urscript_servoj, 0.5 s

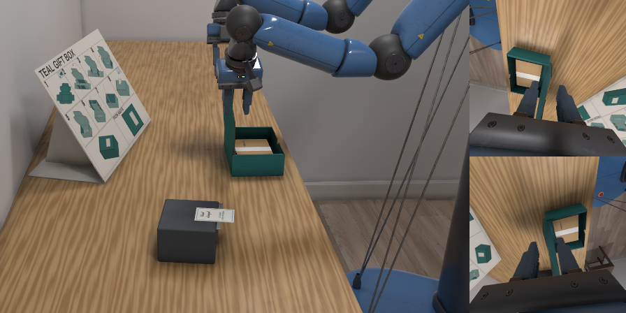R joints -2 30 81 21 -109 -78, 604 -126 1002, 0 34 -94, -100 6 2, 34. L joints -2 30 78 21 -107 -79, 606 123 993, -1 -34 -94, 100 5 -3, 34. Torso joints 767. Base. Camera 792 1488 1492, -12 -90 -41, -99 12 4
servoj([-0.0270, 0.5235, 1.4075, 0.3638, -1.9007, -1.3602]) # right
rq_move(162) # right
servoj([-0.0299, 0.5271, 1.3695, 0.3691, -1.8738, -1.3709]) # left
rq_move(162) # left
set_torso([0.767])
set_base([0.000, 0.000, 0.0000])

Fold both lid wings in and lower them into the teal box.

servoj([-0.0381, 0.5342, 1.3471, 0.3590, -1.8641, -1.3898]) # right
servoj([-0.0323, 0.5285, 1.3505, 0.3682, -1.8604, -1.3828]) # left
set_base([0.000, 0.000, 0.0001])
